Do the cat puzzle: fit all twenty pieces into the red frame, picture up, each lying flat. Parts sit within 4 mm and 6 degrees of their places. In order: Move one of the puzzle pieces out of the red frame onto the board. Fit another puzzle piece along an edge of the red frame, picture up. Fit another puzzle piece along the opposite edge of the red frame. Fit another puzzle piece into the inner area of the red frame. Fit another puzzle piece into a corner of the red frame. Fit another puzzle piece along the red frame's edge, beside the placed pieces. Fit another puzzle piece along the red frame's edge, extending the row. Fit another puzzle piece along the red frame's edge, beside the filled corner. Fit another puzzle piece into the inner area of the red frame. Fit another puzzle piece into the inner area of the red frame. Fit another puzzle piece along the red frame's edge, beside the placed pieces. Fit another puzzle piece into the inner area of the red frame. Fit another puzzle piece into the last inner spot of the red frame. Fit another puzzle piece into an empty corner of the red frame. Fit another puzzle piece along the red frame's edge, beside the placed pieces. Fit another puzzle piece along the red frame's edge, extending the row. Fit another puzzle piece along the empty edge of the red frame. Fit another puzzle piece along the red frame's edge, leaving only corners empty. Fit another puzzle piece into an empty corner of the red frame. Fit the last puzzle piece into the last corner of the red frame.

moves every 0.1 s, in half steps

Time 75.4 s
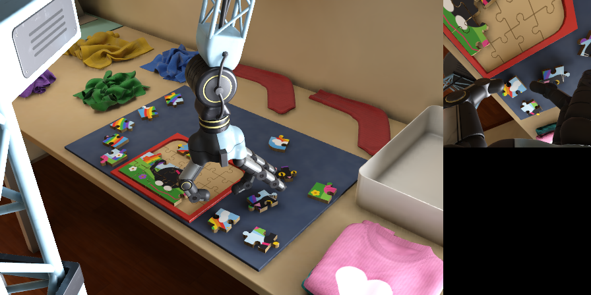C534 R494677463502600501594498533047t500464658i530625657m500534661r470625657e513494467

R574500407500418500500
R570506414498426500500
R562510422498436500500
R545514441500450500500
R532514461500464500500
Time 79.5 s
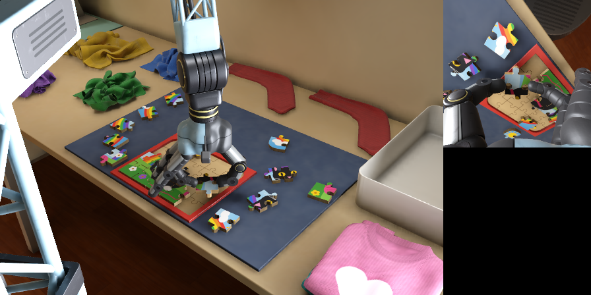C534 R483677475497600500400497491040t500467658i530616664m500531660r470616664e471497501

R459500550500408498500
R462506546500416498500
R465512543500426500500
R476518531500442500500
R483518520500460500500
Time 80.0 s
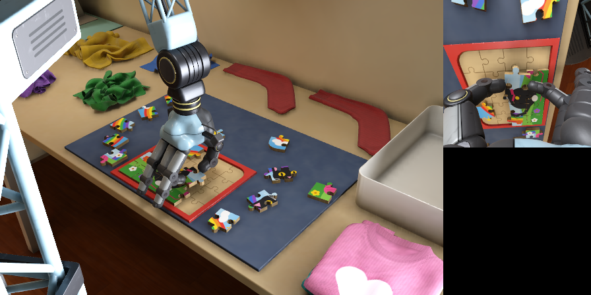C534 R475680485498600498428497431040t500467658i530616664m500531660r470616664e445502511

R489514512500478498500
hold
R500502500500498500500
hold
hold
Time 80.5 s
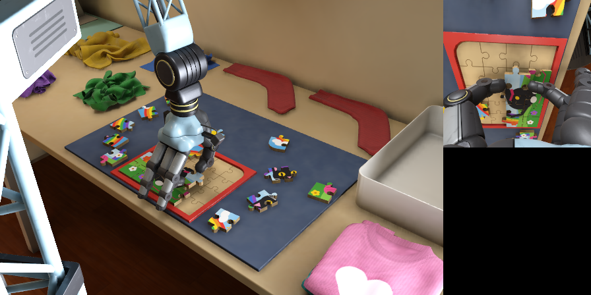C534 R474682486499600498433498426040t500467658i530616664m500531660r470616664e440505512

hold
hold
hold
R502504499501500502500
R505508497503500505500
R505512497
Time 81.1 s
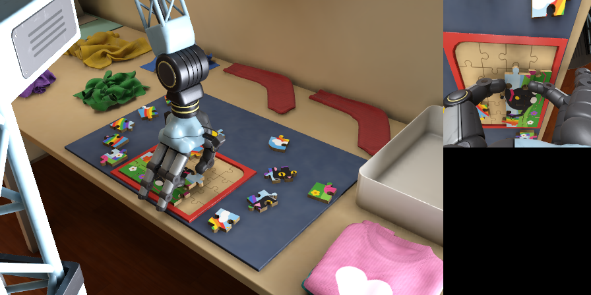C534 R474682486497600499433497426040t500467658i530616664m500531660r470616664e442505512

R502512499
R500510500
R500508500i500499500m500498499
R500508500t500501500i500499500m500499500
R500506500t500499500i500501500m500501500
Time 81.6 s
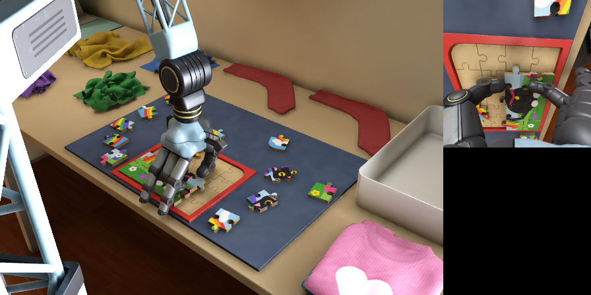C534 R474685486497600499433497426040t500467658i530614665m500531661r470616664e443508512

hold
R500500500t500498500m500502500
Rt500497500i500503498m500503500r500504497
Ri500505495r500506495
Ri500506495r500507494
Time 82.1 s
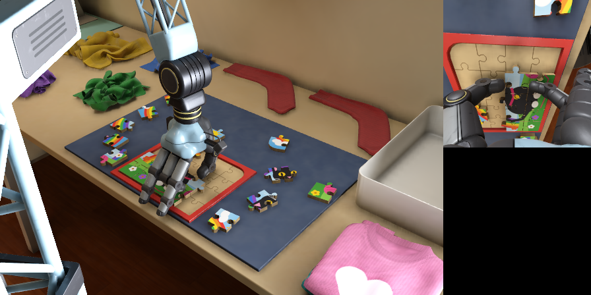C534 R474685486497600499433497426045t500465658i530619662m500533661r470619662e442509512

Rr500505496
Rr500504497
R500494500i500504496e511492497
R500486498500502500500e511480497
R503476497500506500500e512474495
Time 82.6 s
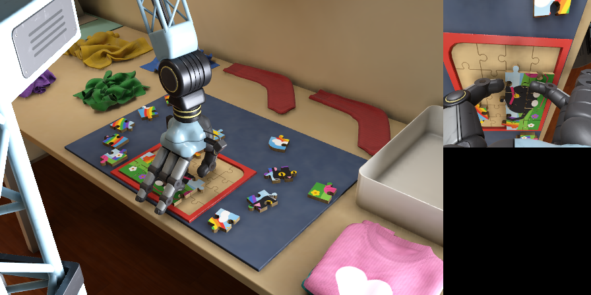C534 R474684486497600499432497426047t500464658i530622660m500534661r470625657e444507512

R504470493500510500500i500504496e510470494
R510472484500522500500i500503497
R519478474500536500500
R528486462500556500500
R534490453498570500500i500503497
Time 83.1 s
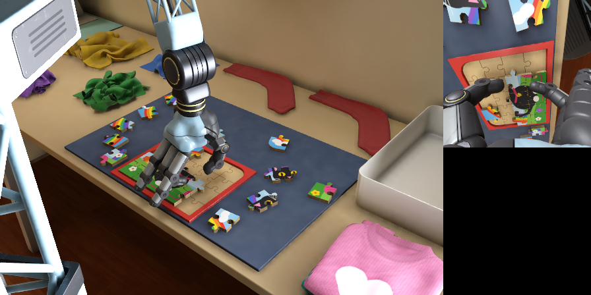C534 R477678482497600500419498442047t500464658i530620661m500534661r470625657e452500509

R538494445498578500500
R541498442500582500500i500503497
R539500442500584500500i500503497
R540502444500582500500i500506494
R538506447498576501500
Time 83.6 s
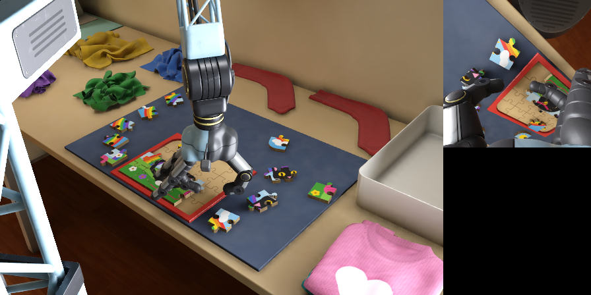C534 R488677466498600501402498518047t500464658i530618663m500534661r470625657e477498498

R532510452498568501500
R525512463500552500500
R516514475500536500500
R510510486500518500500
R506506493500508500500
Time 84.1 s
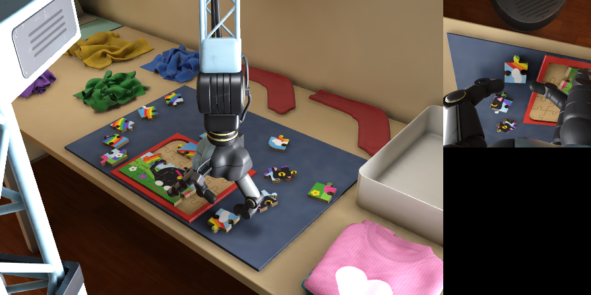C534 R494680458498600501418498557047t500464658i530619662m500534661r470625657e492500489

hold
hold
hold
hold
R498510500
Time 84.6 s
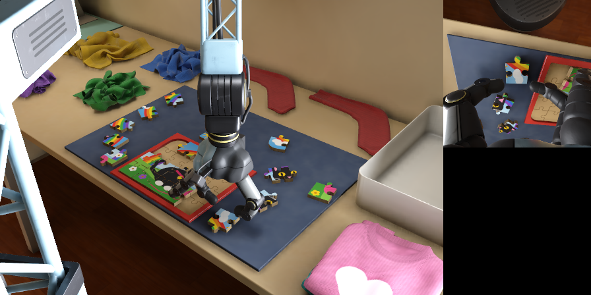C534 R494681458498600502419498558047t500464658i530619662m500534661r470625657e492500488

R498518500
R498524500
R500522500t500501500m500499499
R499516498t500504500m500496499
R500510500m500496500
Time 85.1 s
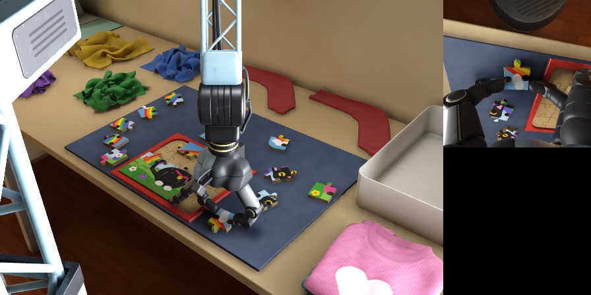C534 R494686457498600501419498558043t500465658i530619662m500532660r470625657e492506489

Rm500495500
Rt500504500m500495500
Rt500502499i500505496m500498499
Ri500503498r500497502
R500500500i500501499r500496503
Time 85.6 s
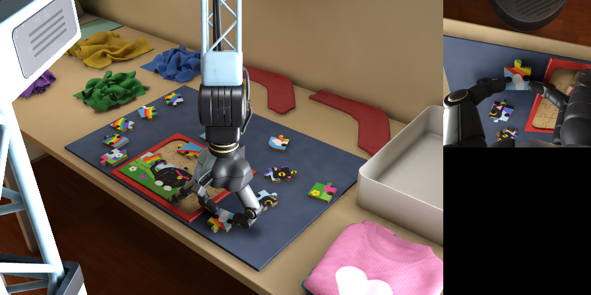C534 R494686458498600502419498558041t500467658i530622660m500531660r470623659e493506489

R500494500i500499501r500496503
R500486500r500494505
R497476505500496500500i500497502
R491468512500492500500i500498501
R478468530498482500500
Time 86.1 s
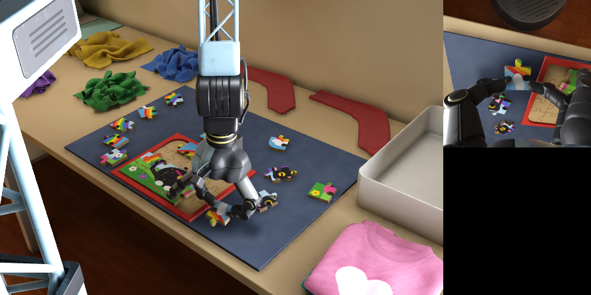C534 R493681459498600501416498555041t500467658i530618662m500531660r470616664e491501490

R468472548498470500500i500497502r500499501
R453482573500454500500
R443490591500442500500
R434494603500436500500
R428498608500432500500
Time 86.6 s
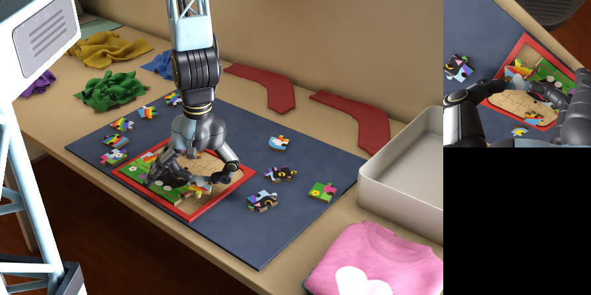C534 R479677481498600500401498510041t500467658i530615664m500531660r470616665e470495501

R428500608500430500500m500497499r500501499
R430500611500430500500
R430500611500432500500
R430500609500434500500r500499500
R435506599500438500500
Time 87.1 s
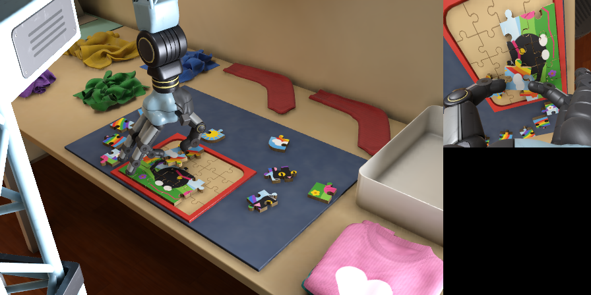C534 R460677509498600499413498450041t500467658i530615664m500531660r470615664e454493507

R444514587500444500500
R457520568501458502500e550528488
R472518549501472502500e535528492
R484512525502484500500e515520497
R493506511e506512499
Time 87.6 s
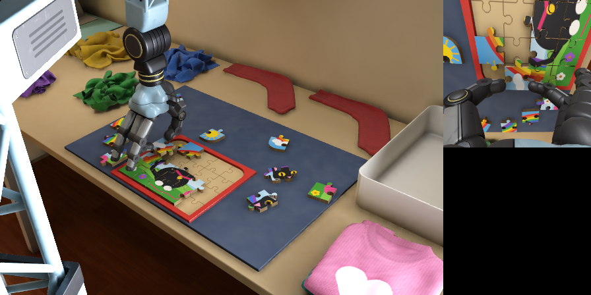C534 R452681522499600498432498427041t500467658i530615664m500531660r470615664e464498504

R500502502e498502501
Re498500501
Re500500500
Re500500500
Re500500500
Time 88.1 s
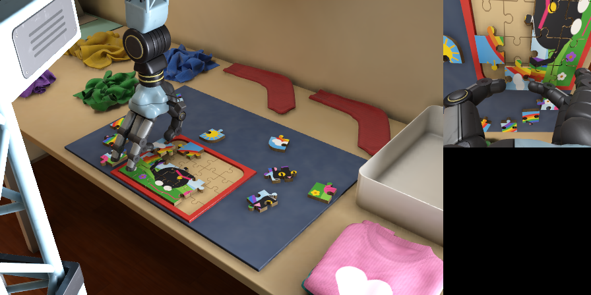C534 R452682523499600499432498427041t500467658i530615664m500531660r470615664e464499504

R500500500500498500500e500500500
Re500500500
Re500500500
Re496496501
Re500500500
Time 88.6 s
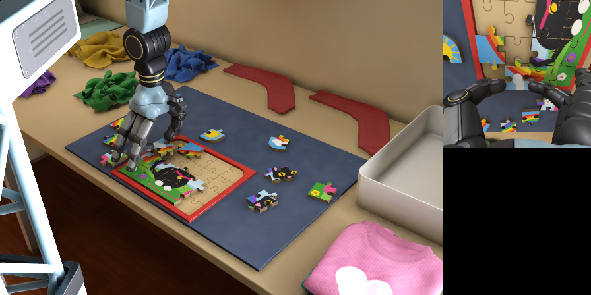C534 R452682523499600499432498426041t500467658i530615664m500531660r470615664e464499504

hold
R501504502495500495500
R501508502492498490500
R500508502494498490500
R498508501
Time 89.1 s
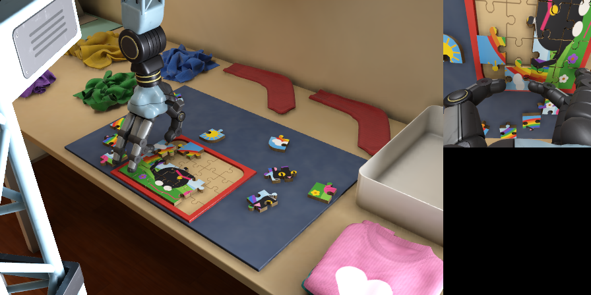C534 R452683523504600495433499426041t500467658i530615664m500531660r470615664e463501505

R500508500
R500508498t500501500m500498499
R500506500m500499500
R498506501t500499500m500501500
R500504500
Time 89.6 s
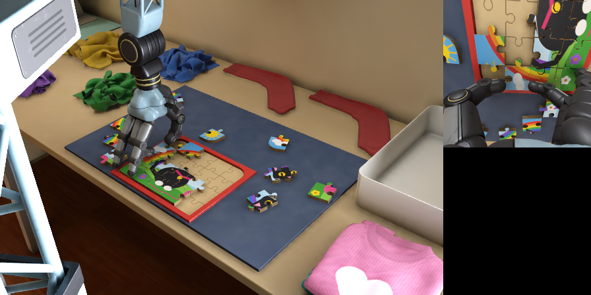C534 R452685523504600495433499426041t500467658i530615664m500531660r470615664e462502506

Rt500498500m500502500
Rt500497500i500502499m500503500r500502499
Rt500497500
Ri500503498r500503498
Ri500504497r500504497
R500498500i500503497
